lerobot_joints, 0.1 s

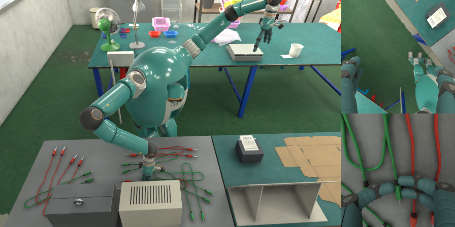R joints 71 95 -100 125 74 -55 106, 279 -406 0, -8 -7 -99, 56 -83 1, 7, tips 0 -14 129, 12 8 130, -12 12 130. L joints 155 84 -112 79 -57 115 -66, 398 382 521, 0 0 -100, 0 -100 0, 126, tips 0 75 145, 12 -74 147, -12 -74 147. Torso joints 470. Base. Camera 811 -860 1052, -49 58 -65, 75 66 2
{"right_j1.pos": 71.4, "right_j2.pos": 94.9, "right_j3.pos": -99.5, "right_j4.pos": 124.6, "right_j5.pos": 73.8, "right_j6.pos": -55.4, "right_j7.pos": 106.4, "right_grip.pos": 6, "right_thumb_x.pos": 0.0, "right_thumb_y.pos": -14.3, "right_thumb_z.pos": 129.4, "right_index_x.pos": 11.5, "right_index_y.pos": 7.8, "right_index_z.pos": 130.0, "right_middle_x.pos": -11.5, "right_middle_y.pos": 12.0, "right_middle_z.pos": 130.1, "left_j1.pos": 154.7, "left_j2.pos": 84.1, "left_j3.pos": -111.9, "left_j4.pos": 78.6, "left_j5.pos": -57.2, "left_j6.pos": 115.4, "left_j7.pos": -66.1, "left_grip.pos": 100, "left_thumb_x.pos": 0.0, "left_thumb_y.pos": 75.1, "left_thumb_z.pos": 145.4, "left_index_x.pos": 11.5, "left_index_y.pos": -74.1, "left_index_z.pos": 146.5, "left_middle_x.pos": -11.5, "left_middle_y.pos": -74.1, "left_middle_z.pos": 146.5, "t1.pos": 470.1, "forward.pos": 0.0, "left.pos": 0.0, "turn_left.pos": 0.0}

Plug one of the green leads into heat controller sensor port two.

{"right_j1.pos": 71.4, "right_j2.pos": 94.7, "right_j3.pos": -99.6, "right_j4.pos": 124.6, "right_j5.pos": 73.9, "right_j6.pos": -55.4, "right_j7.pos": 106.3, "right_grip.pos": 0, "right_thumb_x.pos": 0.0, "right_thumb_y.pos": 8.7, "right_thumb_z.pos": 112.4, "right_index_x.pos": 11.5, "right_index_y.pos": -9.2, "right_index_z.pos": 118.0, "right_middle_x.pos": -11.5, "right_middle_y.pos": -6.0, "right_middle_z.pos": 118.1, "left_j1.pos": 154.7, "left_j2.pos": 84.1, "left_j3.pos": -111.9, "left_j4.pos": 78.6, "left_j5.pos": -57.2, "left_j6.pos": 115.5, "left_j7.pos": -66.1, "left_grip.pos": 100, "left_thumb_x.pos": 0.0, "left_thumb_y.pos": 75.1, "left_thumb_z.pos": 145.4, "left_index_x.pos": 11.5, "left_index_y.pos": -74.1, "left_index_z.pos": 146.5, "left_middle_x.pos": -11.5, "left_middle_y.pos": -74.1, "left_middle_z.pos": 146.5, "t1.pos": 470.0, "forward.pos": -0.1, "left.pos": -0.1, "turn_left.pos": 0.0}
